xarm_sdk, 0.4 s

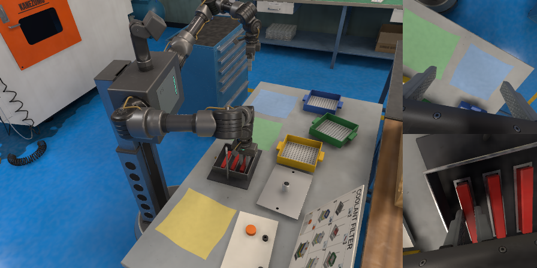R 476 -36 41, 0 0 -100, -99 14 0, 17. L 436 460 309, 0 0 -100, 0 100 0, 110. Base. Camera 619 -991 1041, -26 72 -64, 96 26 -9
right.set_servo_cartesian([475.8, -36.0, 41.3, 179.8, 0.1, -98.2])
right.set_gripper_position(134)
left.set_servo_cartesian([436.3, 459.8, 308.7, -180.0, 0.0, -179.9])
left.set_gripper_position(850)
base.move(0.0, 0.0, 0.0)

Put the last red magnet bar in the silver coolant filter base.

right.set_servo_cartesian([476.8, -36.7, 36.2, 179.8, 0.1, -97.8])
right.set_gripper_position(3)
left.set_servo_cartesian([436.1, 459.7, 308.9, -180.0, 0.0, -179.9])
base.move(0.1, 0.0, 0.0)
